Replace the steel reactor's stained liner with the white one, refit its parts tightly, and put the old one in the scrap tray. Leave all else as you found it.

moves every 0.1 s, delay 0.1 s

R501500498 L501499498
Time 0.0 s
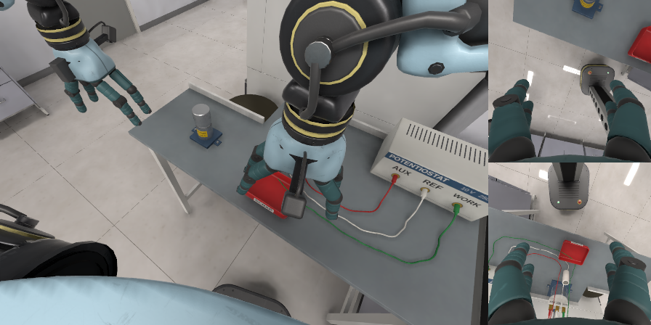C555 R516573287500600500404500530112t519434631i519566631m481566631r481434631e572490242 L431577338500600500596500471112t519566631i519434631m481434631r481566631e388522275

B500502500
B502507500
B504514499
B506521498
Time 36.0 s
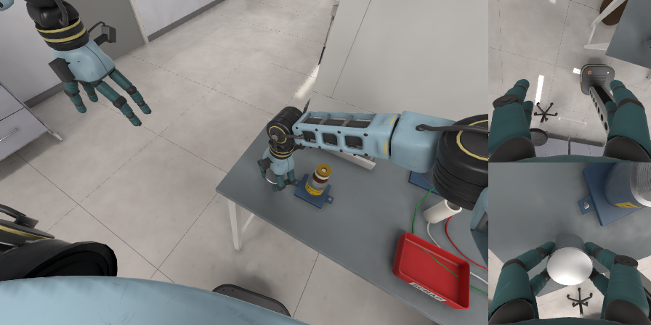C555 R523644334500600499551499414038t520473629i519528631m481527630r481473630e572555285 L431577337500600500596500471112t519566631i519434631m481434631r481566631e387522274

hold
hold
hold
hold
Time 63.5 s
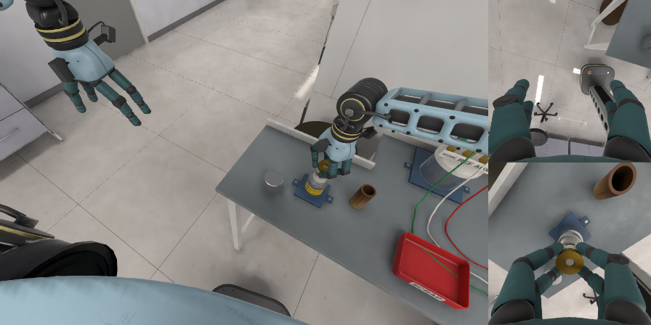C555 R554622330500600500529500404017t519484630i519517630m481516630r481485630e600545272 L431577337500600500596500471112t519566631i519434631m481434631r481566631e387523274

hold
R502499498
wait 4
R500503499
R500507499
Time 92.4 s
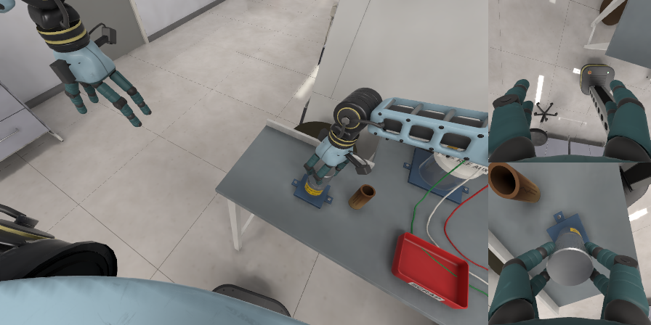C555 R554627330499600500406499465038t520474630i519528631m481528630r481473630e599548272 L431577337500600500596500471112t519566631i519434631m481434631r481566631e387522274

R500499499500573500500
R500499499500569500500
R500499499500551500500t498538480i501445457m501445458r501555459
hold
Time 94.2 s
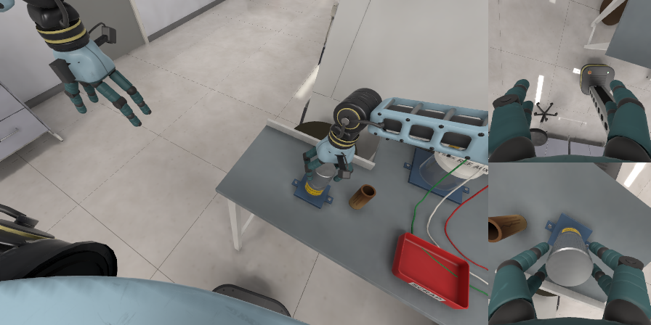C555 R555627330500600500400500495057t519463631i519536631m481537631r481464631e600548272 L431578337500600500596500471112t519566631i519434631m481434631r481566631e387522274

R500499498500426500500
R501499498500426500500
R501499499500426500500
R501500499500426500500
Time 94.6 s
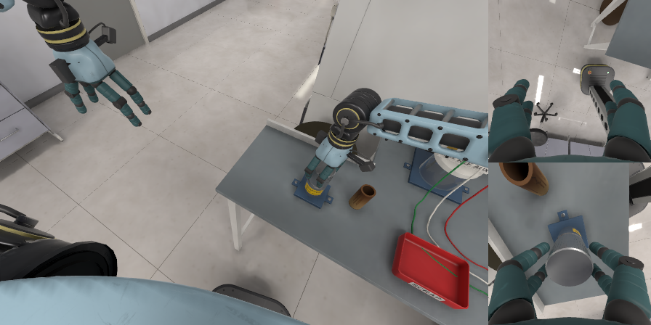C555 R554627330500600500433500425056t519464631i519536631m481536631r481464631e600549272 L431578337500600500596500471112t519566631i519434631m481434631r481566631e387522274

R501500499501426500500e499501501
R500500499501426500500
R501499498501426500500
R501499498500426500500
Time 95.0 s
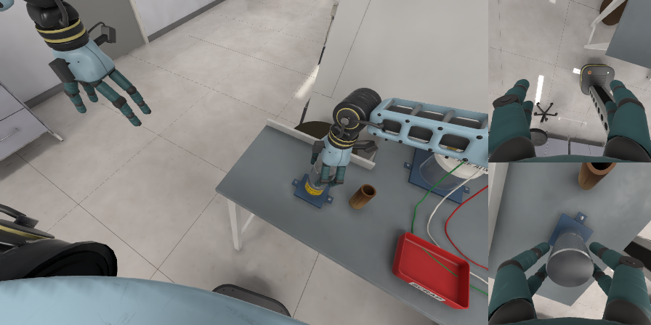C555 R554627330500600500506500400056t519464631i519536631m481536631r481464631e600550272 L431577337500600500596500471112t519566631i519434631m481434631r481566631e387522274

R501499498500426500500
R500500499500426500500
R500500499500426500500
R501500499500429500500
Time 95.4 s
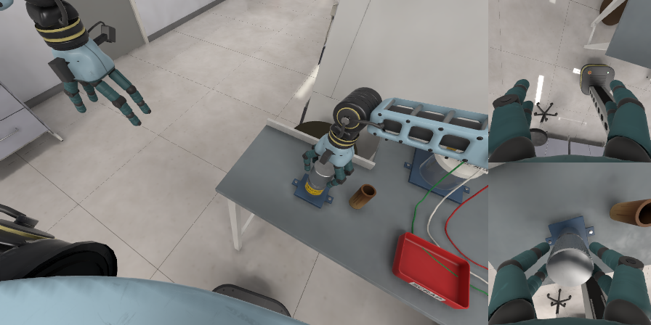C555 R554627330500600500582500442056t519464631i519536631m481536631r481464631e600551272 L431577337500600500596500471112t519566631i519434631m481434631r481566631e387522274

R501499499500448500500
R501499499500469500500
hold
hold
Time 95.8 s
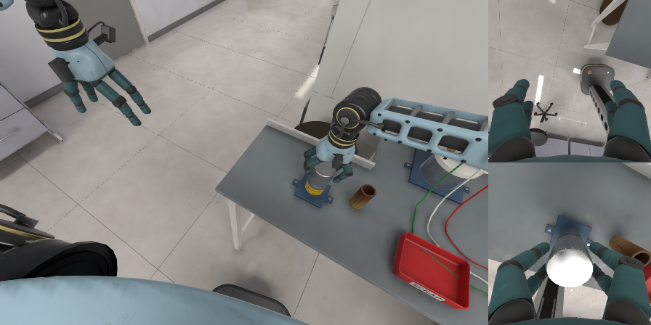C555 R555627330500600500599500483056t519464631i519536631m481536631r481464631e600551272 L431577337500600500596500471112t519566631i519434631m481434631r481566631e387522274

hold
hold
Rt500506500i500494500m500494500r500506500
Rt500504500
Rt500518496i500472493m500472493r500528493
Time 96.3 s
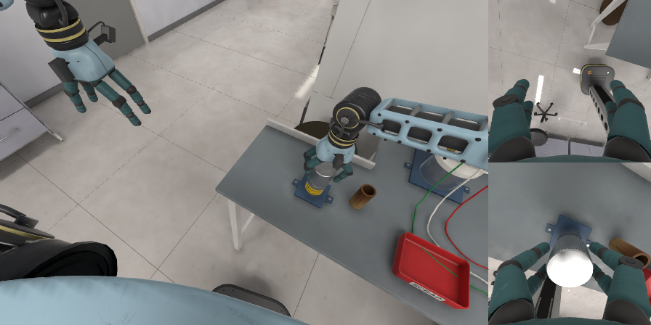C555 R554627330500600500599500485054t519465631i519535631m481535631r481465631e600551272 L431577337500600500596500471112t519566631i519434631m481434631r481566631e387522274

Rt500505500i500495500m500495500r500505500
Rt500504500i500493499m500493499r500507499
Rt500520494i500468488m500468488r500533488
Rt500536484i500449469m500449470r500552469
Rt500541478i500444458m500443458r500557458
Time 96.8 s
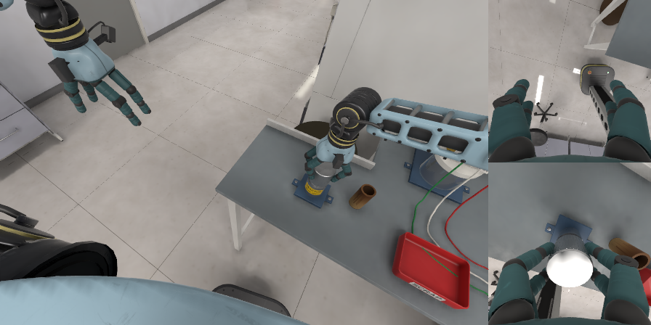C555 R554627330500600500599500485039t519472630i519528631m481529630r481472631e600551272 L431577337500600500596500471112t519566631i519434631m481434631r481566631e387522274

R501499498501504501500t499539479e500496500
R501499499501522501500r500555458
R501499499501543500500
R500499499500561500500
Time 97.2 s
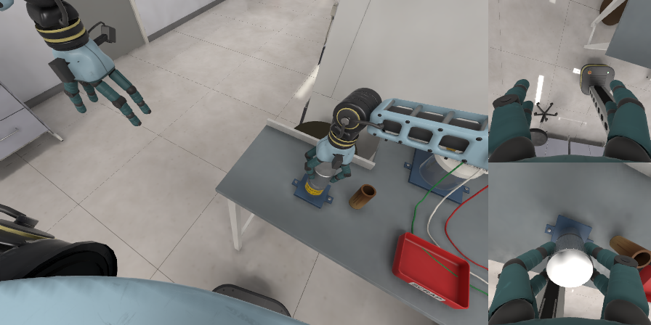C555 R554627330500600500597500475037t520474630i519527631m481528630r481472631e600551272 L431577337500600500596500471112t519566631i519434631m481434631r481566631e387522274

R500499499500569500500
R500499499500572501500
R500499498501573500500
R500499498501573500500
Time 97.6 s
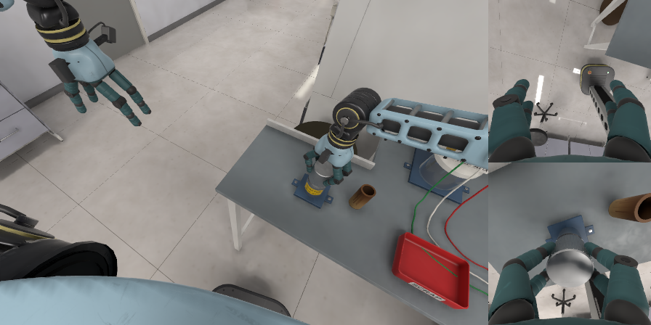C555 R554627330500600499556500417037t520474629i519528631m481528630r481473631e600551272 L431577337500600500596500471112t519566631i519434631m481434631r481566631e387522274

R500499499501573500500e499497501
R500499499500573500500
R500499499500574500500
R500499499500574500500
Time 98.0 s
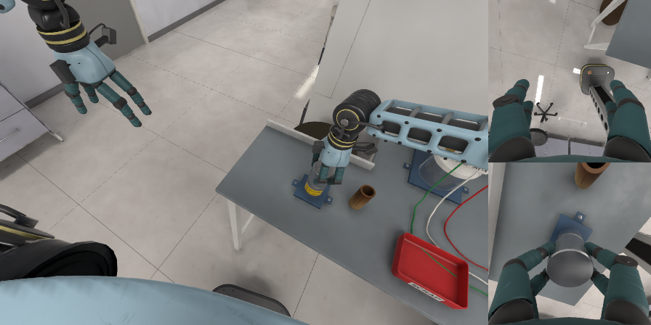C555 R554628330499600500472500404037t520474629i519528631m481528630r481473631e600551272 L431578337500600500596500471112t519566631i519434631m481434631r481566631e387523274

R500499499500574500500e498495501
R500499499500573499500
R500499499500573499500
R500499499500573499500
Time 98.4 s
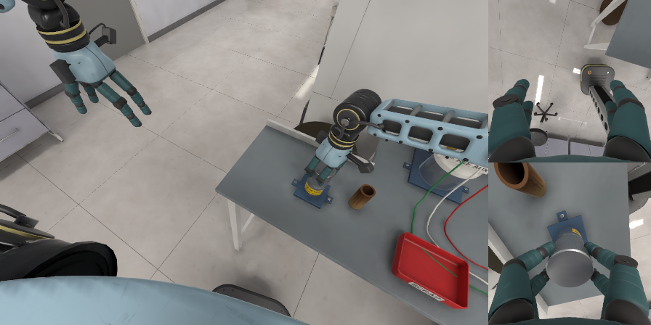C555 R554628330499600500417499444037t520474629i519528631m481528630r481472631e600549272 L431577337500600500596500471112t519566631i519434631m481434631r481566631e387522274

R500499499500570500500
R500499499500552500500
R500499499500531500500
hold
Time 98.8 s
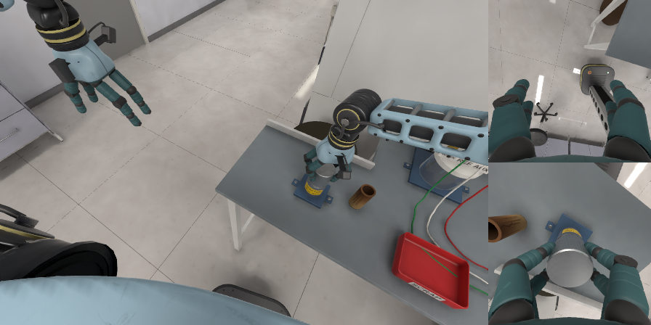C555 R554628330499600500400499507037t520474630i519527631m481528630r481473631e599548272 L431577337500600500596500471112t519566631i519434631m481434631r481566631e387522274

hold
hold
hold
R500498500500504500500t499530487i501454473m501453473r501546473
R500498500500501500500t500511497i500482495m500482495r500518495
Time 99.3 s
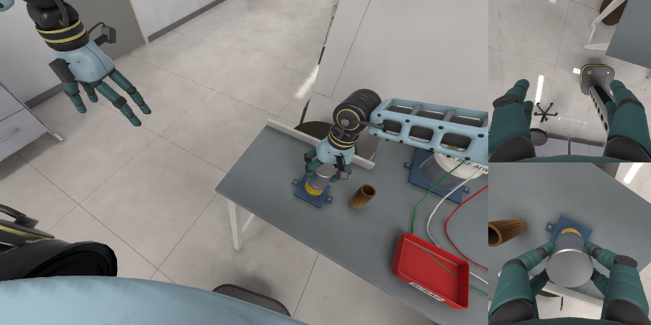C555 R554628330499600500400499509038t520473630i519527631m481528630r481472631e599548272 L431577337500600500596500471112t519566631i519434631m481434631r481566631e387522274

R500497500500501500500t500499500i500501500m500501500r500499500
R500495499t500497500i500503500m500503500r500497500
R501487499t500496500i500505500m500505500r500496500
R501477499t499494501i500507500m500507500r500494500
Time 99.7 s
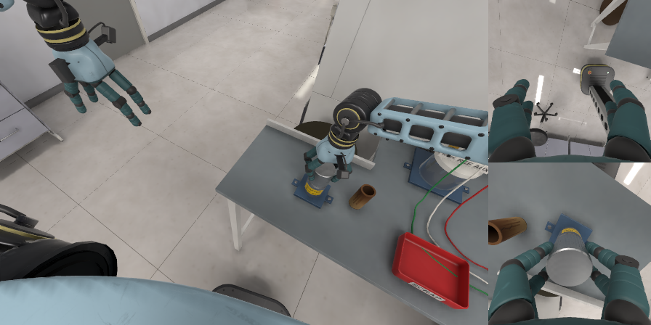C555 R554627330499600500400499508045t520470630i519530631m481531631r481469631e600548272 L431577337500600500596500471112t519566631i519434631m481434631r481566631e387522274

R502464498t499493501i500507500m500505500r500494500
R507458496t499496501i500504500r500496500
R522467491i500501500r500499500
R541484485
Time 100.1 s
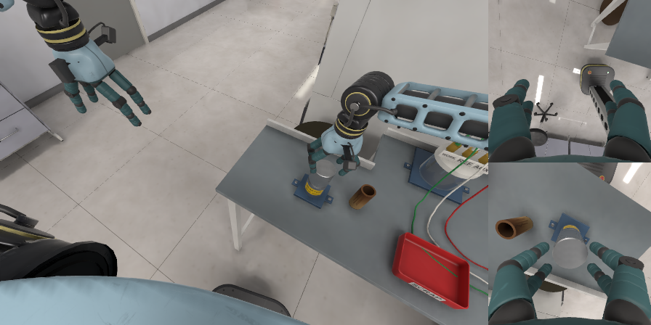C555 R555617330500600501400499510057t519463631i519536631m481536631r481464631e601544271 L431577337500600500596500471112t519566631i519434631m481434631r481566631e387522274

R556501479
R565513476e533505464
R566520476e529506465
R561524477
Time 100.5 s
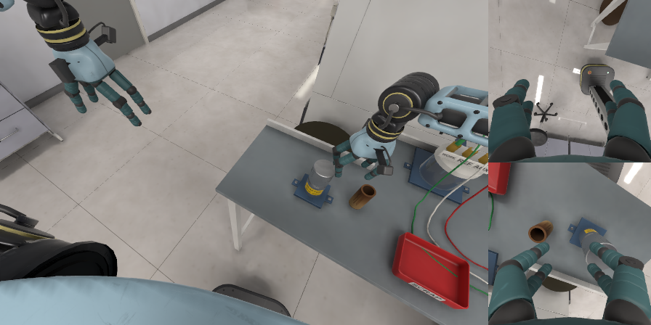C555 R572616324499600501400499510057t519464631i519536631m481536631r481464631e610543262 L431577337500600500596500471112t519566631i519434631m481434631r481566631e387522274

R544526483
R527526489
R512520494
hold
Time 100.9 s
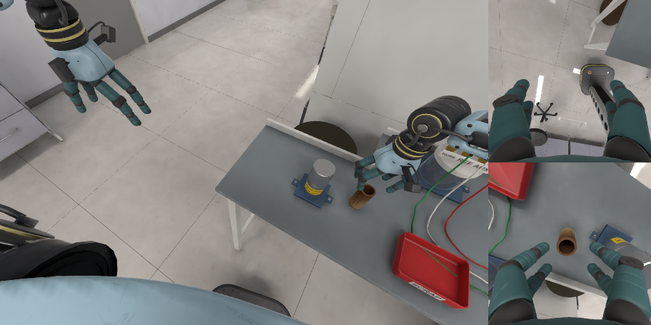C555 R585625319499600500400499510057t519463631i519536631m481536631r481464631e616546253 L431577338500600500596500471112t519566631i519434631m481434631r481566631e387522275

hold
hold
hold
hold
hold
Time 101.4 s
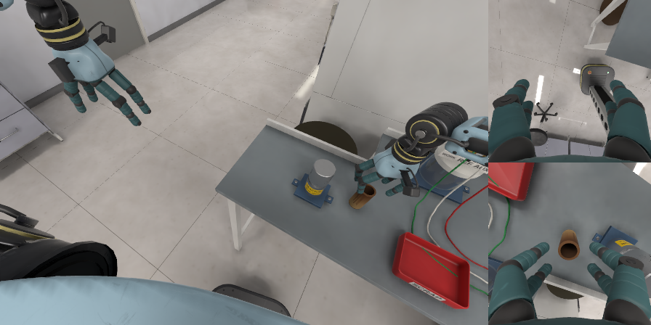C555 R586626319499600500400499510057t519463631i519536631m481536631r481464631e617547253 L431577338500600500596500471112t519566631i519434631m481434631r481566631e387522274

R500499500
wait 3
R500506499t500505500i500495500m500495500r500505500
R500512499
R500521499t500505500i500495500r500505500
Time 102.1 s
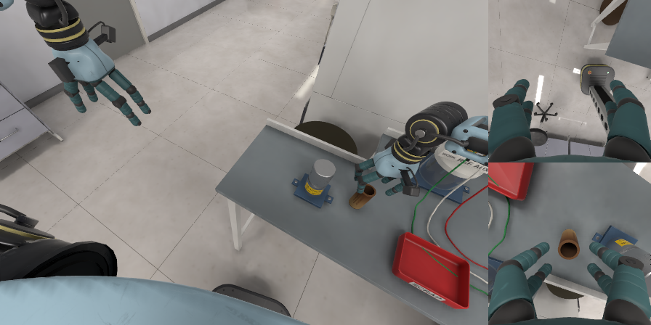C555 R586627319499600500400499510052t519466631i519534631m481534631r481466631e616547253 L431577338500600500596500471112t519566631i519434631m481434631r481566631e387522274

R500525500t500510498i500484497m500484497r500516497
R501525500500500499500t500501500i500498500m500498500r500502500
R501521500
R501513499r500494501
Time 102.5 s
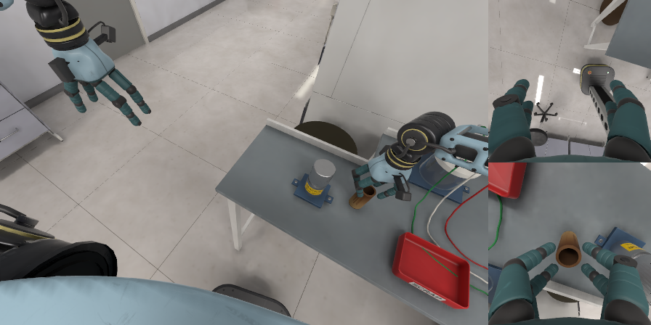C555 R586633319500600500400500510036t519473630i519525630m481525630r481475630e616550255 L431577338500600500596500471112t519566631i519434631m481434631r481566631e387522274

R500507499
hold
hold
hold
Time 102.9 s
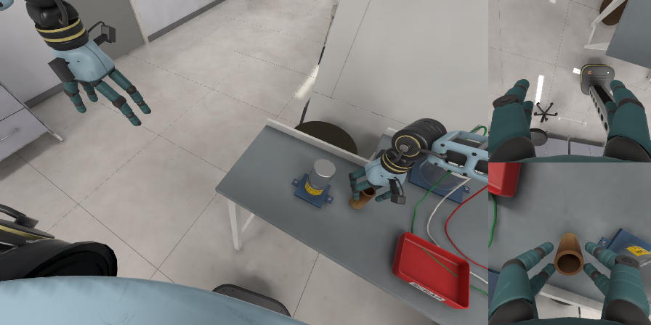C555 R586637320500600500400500510044t519469631i519530631m481530631r481470631e615551256 L431577337500600500596500471112t519566631i519434631m481434631r481566631e387522274

Rt500506500i500494500m500495500r500506500
Rt500512500i500488500m500489500r500512500
Rt500512500m500489500
Rt500512500i500488500m500489500r500512500
Rt500502499i500497499m500497499r500503499
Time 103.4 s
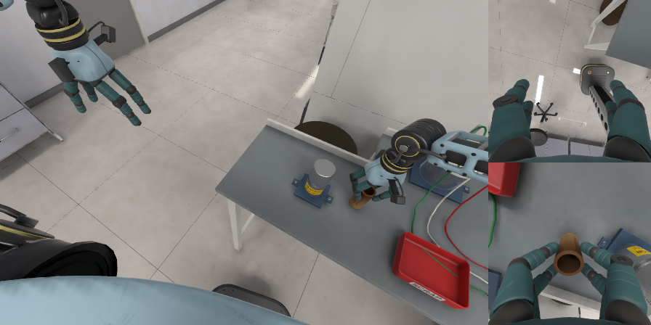C555 R586637320500600500400500510026t519479631i519521631m481522631r481478631e615551256 L431577337500600500596500471112t519566631i519434631m481434631r481566631e387522274

Rt500507496i500486494m500488495r500512495
Rt500513493i500477488m500478489r500522489
Rt500515493i500476488m500477489r500523489
R500498498t499513495i500479490m500479491
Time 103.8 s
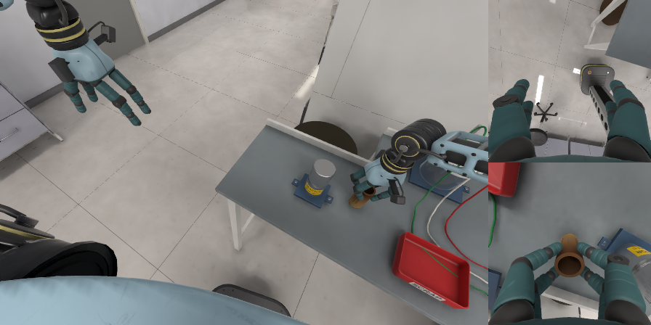C555 R586637320500600500400500510016t519484629i519516629m481516629r481484629e615551255 L431577337500600500596500471112t519566631i519434631m481434631r481566631e387522274

R500491498m500480491r500521490
R501482498
R503474495
R507470488
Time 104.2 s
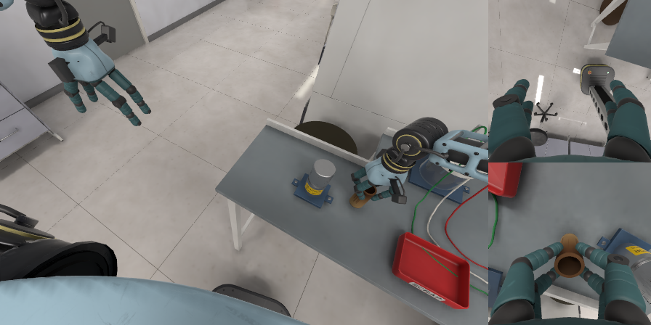C555 R586635319500600500400500510016t519484629i519516629m481516629r481484629e615550255 L431577337500600500596500471112t519566631i519434631m481434631r481566631e387522274

R517474474t499515494i500476488m500477489r500524488
R526480460t499517492i500472485m500473486r500527485
R533485449t499520490i500469482m500470483r500530482
R536487444
